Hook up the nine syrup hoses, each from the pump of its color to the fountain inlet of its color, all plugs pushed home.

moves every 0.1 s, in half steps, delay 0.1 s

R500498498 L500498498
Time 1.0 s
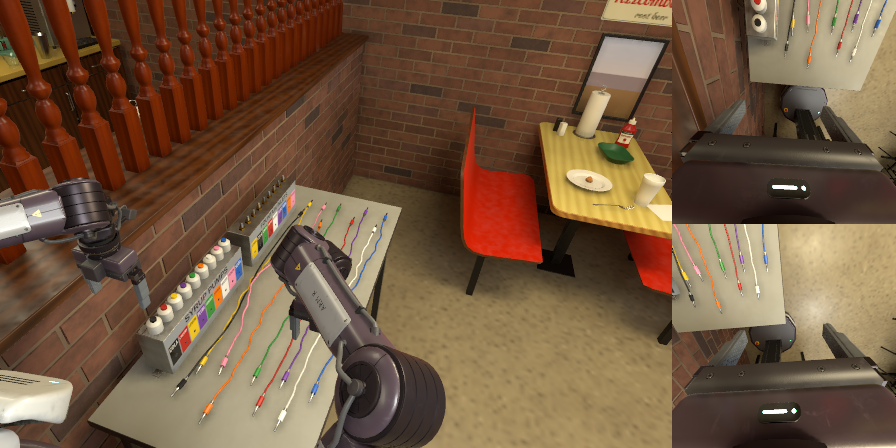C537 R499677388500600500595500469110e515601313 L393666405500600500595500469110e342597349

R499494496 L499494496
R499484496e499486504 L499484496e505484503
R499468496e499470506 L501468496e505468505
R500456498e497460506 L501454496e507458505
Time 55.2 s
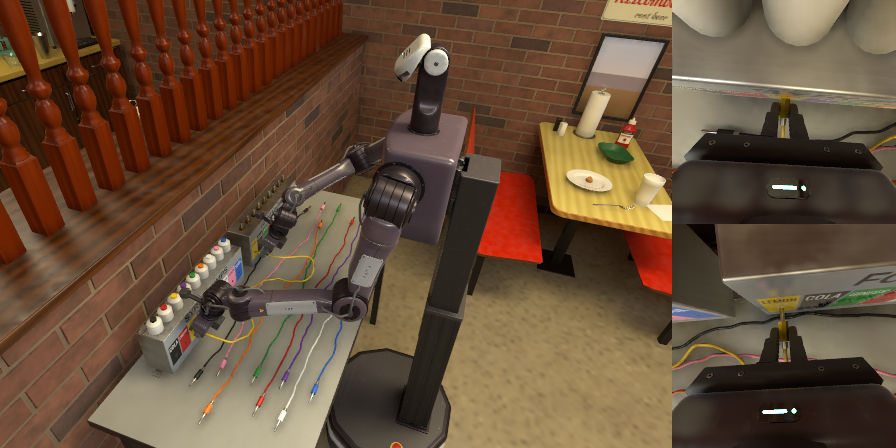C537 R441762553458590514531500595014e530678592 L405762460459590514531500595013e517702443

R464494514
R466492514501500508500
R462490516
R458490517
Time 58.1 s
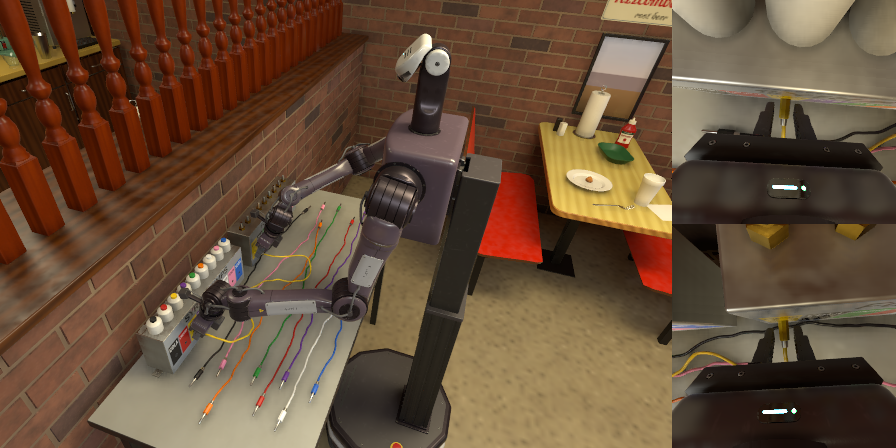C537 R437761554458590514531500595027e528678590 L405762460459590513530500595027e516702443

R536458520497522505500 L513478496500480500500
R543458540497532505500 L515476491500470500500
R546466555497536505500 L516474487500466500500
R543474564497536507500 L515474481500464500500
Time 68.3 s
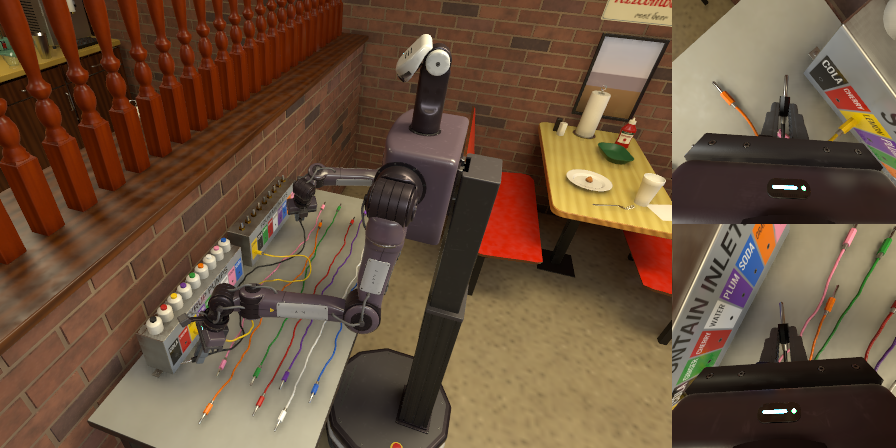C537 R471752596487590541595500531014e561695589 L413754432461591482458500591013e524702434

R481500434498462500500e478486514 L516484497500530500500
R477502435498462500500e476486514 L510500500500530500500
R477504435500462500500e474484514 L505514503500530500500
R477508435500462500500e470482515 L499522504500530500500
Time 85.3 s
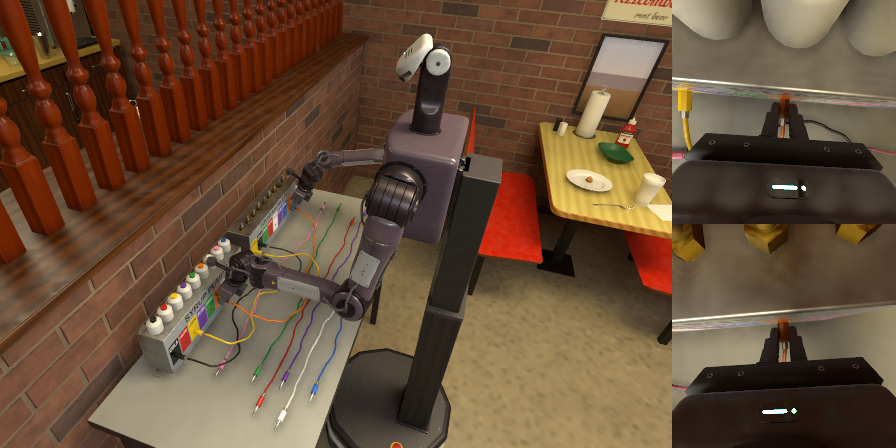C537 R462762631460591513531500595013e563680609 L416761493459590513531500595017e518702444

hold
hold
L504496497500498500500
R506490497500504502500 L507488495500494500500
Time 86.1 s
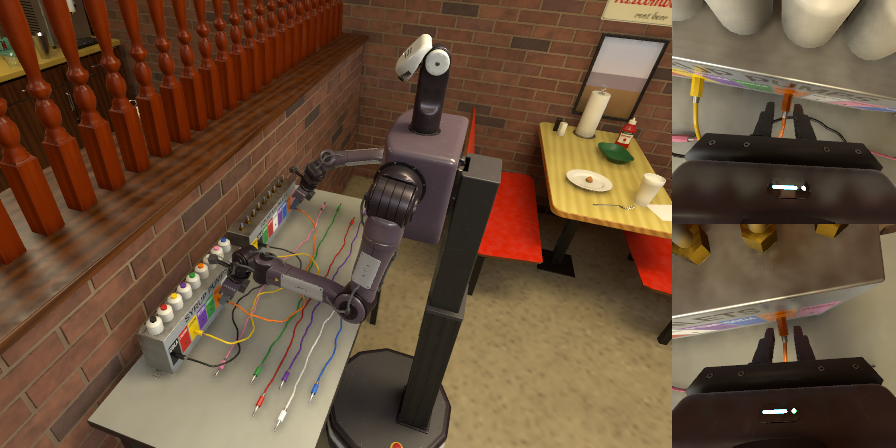C537 R464758631458589519542500591027e568680610 L418757491458590508519500598027e520703442

R529470503508534511500 L520470464500464500500
R529472505508534509500 L517476459500464500500
R532476507505532507500 L515480455500464500500
R533480513505532507500 L513486453500464500500
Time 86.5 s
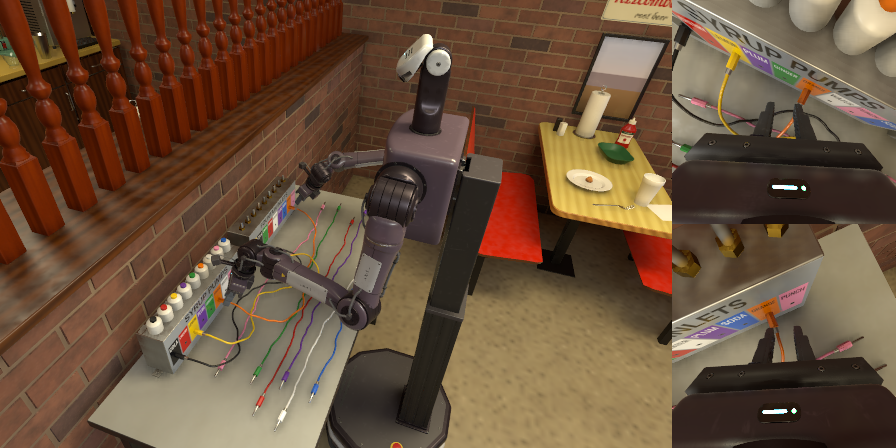C537 R471752632458584534563500577027e578680610 L422751483457590496491500600027e522702436

R535484515505534505500 L512488451500464500500
R535488516505534505500 L512492449500464500500
R534490519505534503500 L510496448500464500500
R534496521504532501500 L508500448500464500500
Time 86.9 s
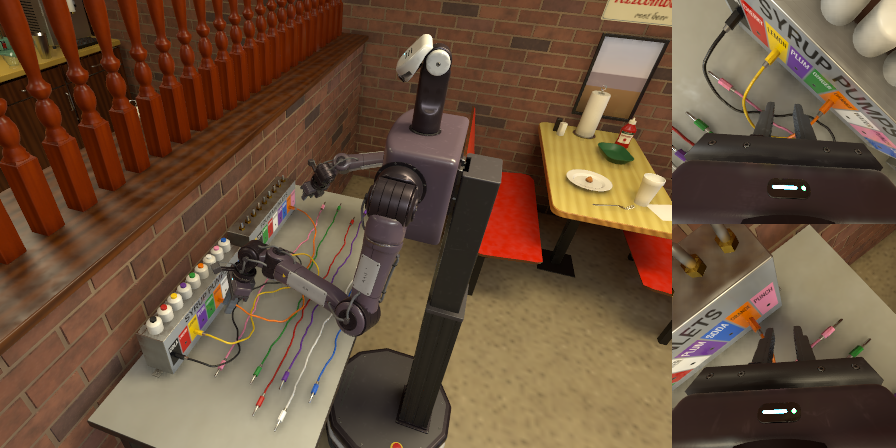C537 R478749636465581547581500559027e583680609 L425748472460590485464500593027e521701430

R534500521502532500500 L506502448500464500500
R534502523500534500500 L504504449500464500500
R532506523498534500500 L504506449500464500500
R530510523498532498500 L504510451500466500500
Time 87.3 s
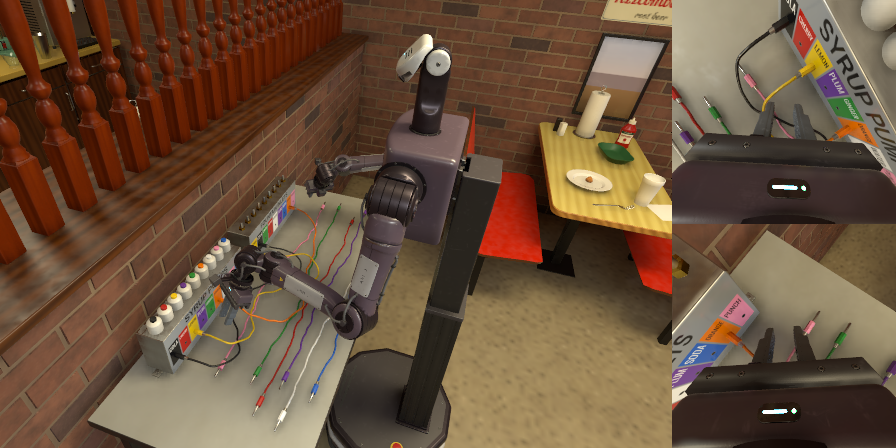C537 R485749641478581555593500536027e584682607 L425749461465590474440500580027e519699426

R530512523496532499500 L504512451500464500500
R526516522494534499500 L504514451500464498500
R526520522492534499500 L502516453500464500500
R524522520492532499500 L503522455500464500500
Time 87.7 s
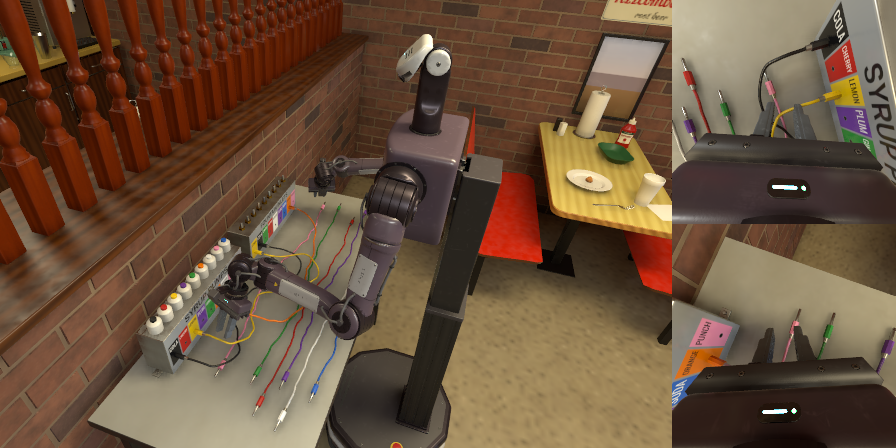C537 R491753646493583555599500511027e582687602 L426752451474591466420500561027e516698425

R521526517490532500500 L503526457500464500500
R516528513490534500500 L502530465500464500500
R511528508488534500500 L502530473500466500500
R507522505488532502500 L499524484500466500500
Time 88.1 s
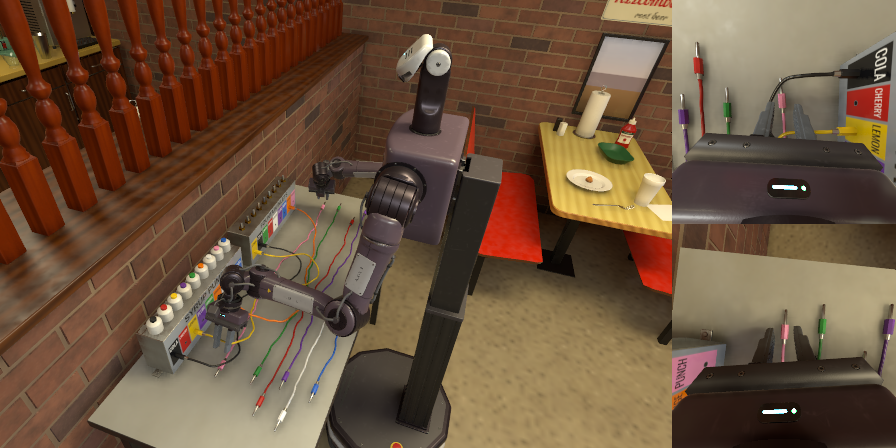C537 R495759650507587548599500486027e576691597 L426759442485591460407500536027e514698427

R504516501488530504500 L501520492500468500500
R504508497494518503500 L501510496500480500500
R502500498498506500500
R502496500
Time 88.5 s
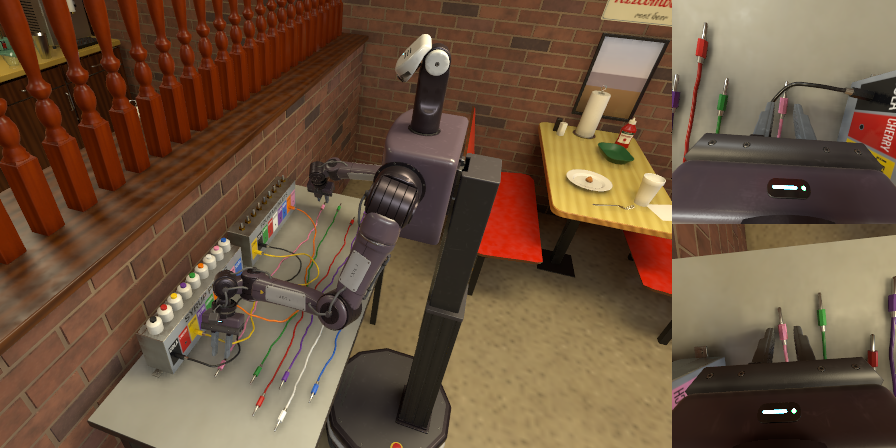C537 R496763650513591540595500469027e570694593 L426762441493591458402500518027e509698432

hold
L502498500500500500500
hold
hold
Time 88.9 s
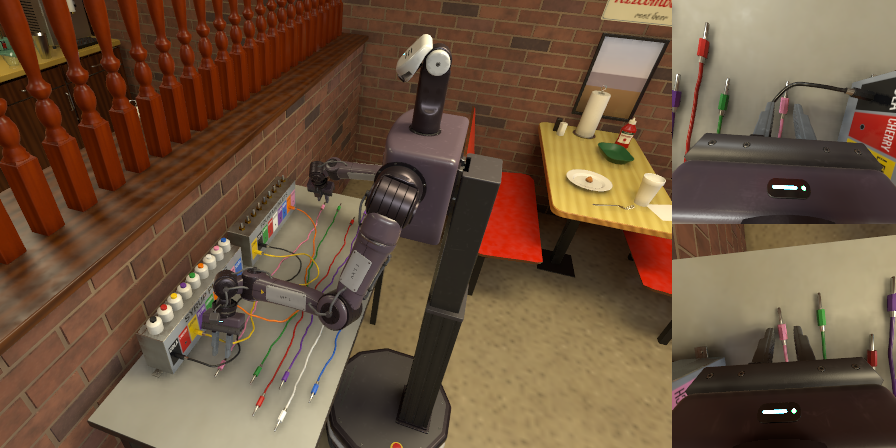C537 R496763650513591540595500469027e569694593 L426762441493591458402500518027e509698432

hold
hold
R502508498500498500500e493492509 L503510506500502500494
R500518498500496500500 L504522513500504500500
R498524498 L505528515500506500500
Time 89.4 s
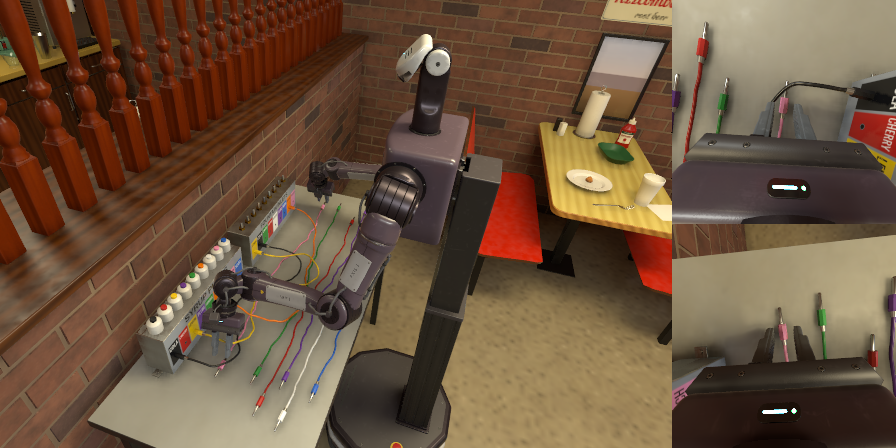C537 R496763650513591540595500469027e569693593 L426763441492590458402500519027e509698432

R498524498500496500500 L504526510
R500522498 L499526496500504502500
R502522498500496502500 L497522484500506502500
R501520496500496502500 L499518482502506500500
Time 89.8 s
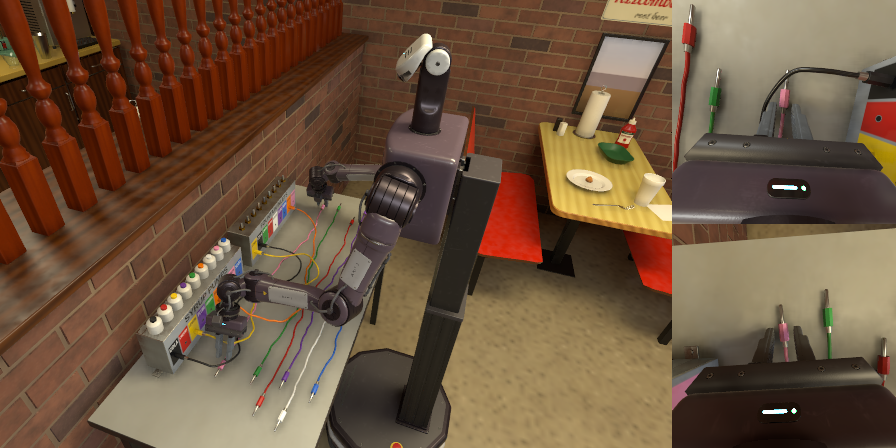C537 R495769650512591540596500472027e568692594 L426769443491590458402500522021e511699436

R502516498500496500500 L499514484502504500500
R500510498 L498512490
R502506500 L499508494
L499502496
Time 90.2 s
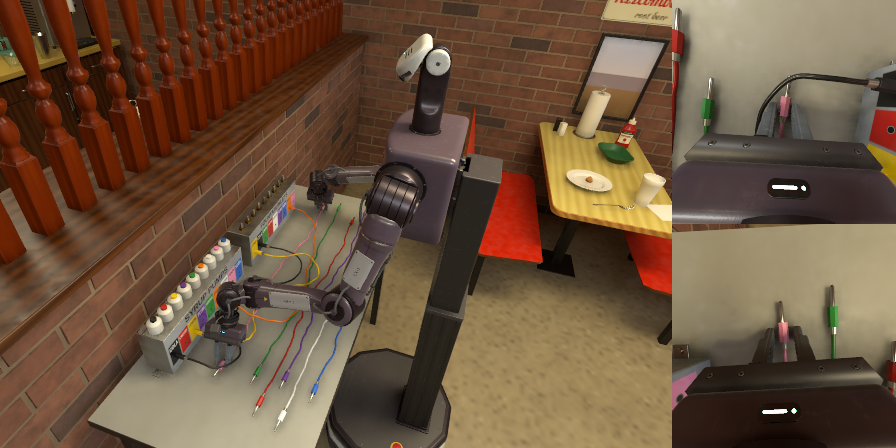C537 R495773650511591541597500474027e567692595 L426773440490591459403500525021e512700437

hold
R502498498
R502498498500500500473 L502500500500502500479
hold
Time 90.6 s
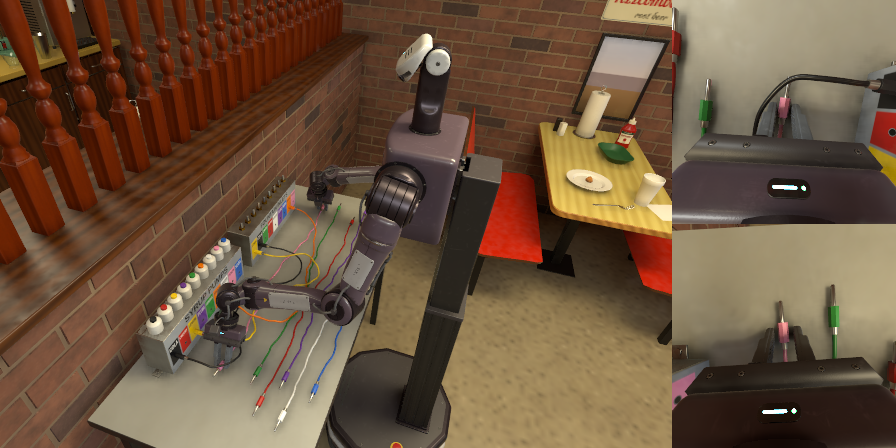C537 R495774650511591541597500474027e567692595 L425773440489591459403500525021e512700437

hold
hold
hold
hold
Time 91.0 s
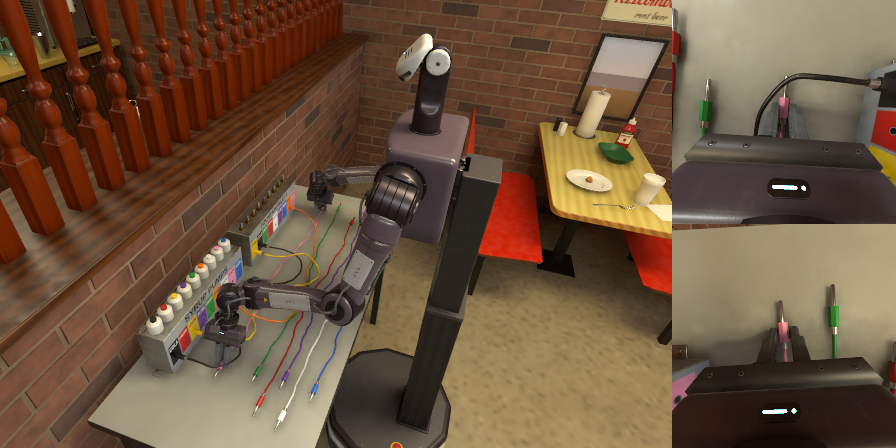C537 R495774650511591541597500474014e567692595 L425774440489591459403500526013e512700437

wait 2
L502498500
R502492498500496500500 L504494510
R502486498500490500500 L508486521
R502478500500482500500 L509474531
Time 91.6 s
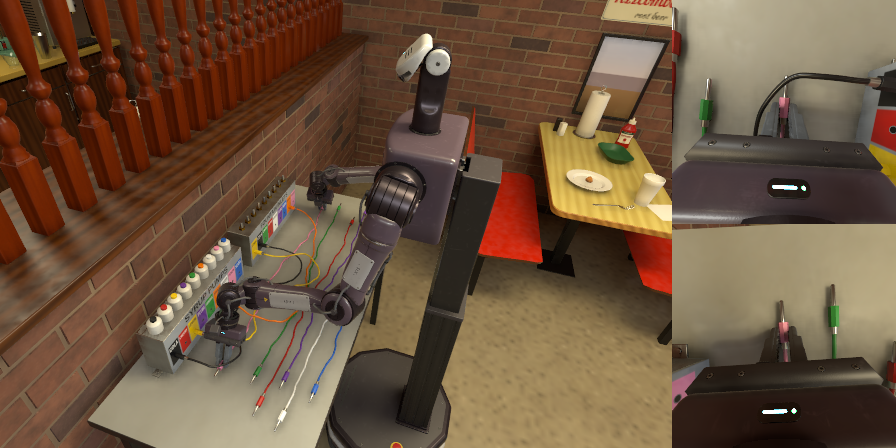C537 R495773650511591541597500475013e567692595 L426773441489591459403500526013e512700437

R502472500500476500500 L514464536
R501468496500472502500 L518450536500506500500
R501468494500470502500 L524440533500516500500
R501466496500470500500 L536438520500526500500
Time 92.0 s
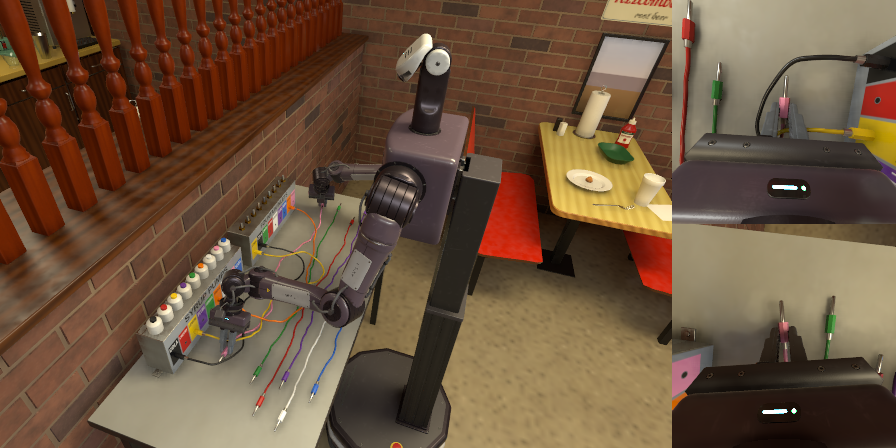C537 R495768650503591542600500492013e573692596 L428766449488591459404500528013e511699434

R499468494500470500500 L550442510500532500500
R499468492500470500500 L562452506500536500500
R498468490500472500500e516490512 L570460507500536498500
R496470488500472500500 L577472512500536498500
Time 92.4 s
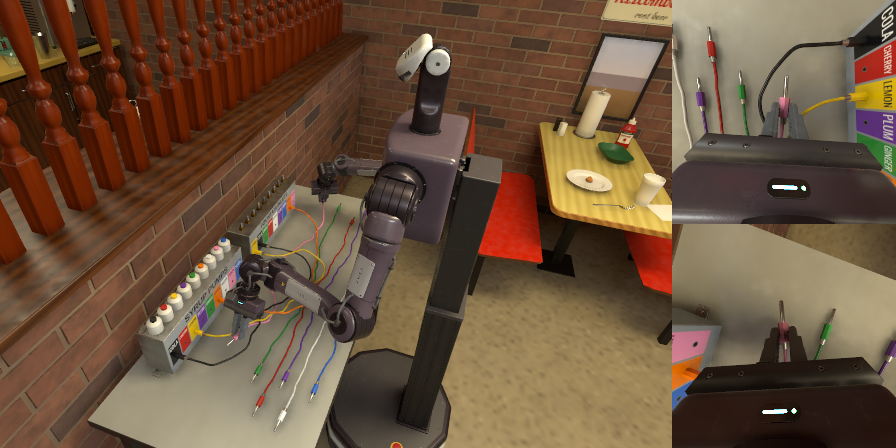C537 R494761649493591542599500516013e580691597 L438753452478590463413499550013e517696419

R494470489500470500500 L580482517500536500500
R493472485500470500500 L578492530500536500500
R493474483500470500500 L572500541500536500500
R489478480500470500500 L560508557500536500500
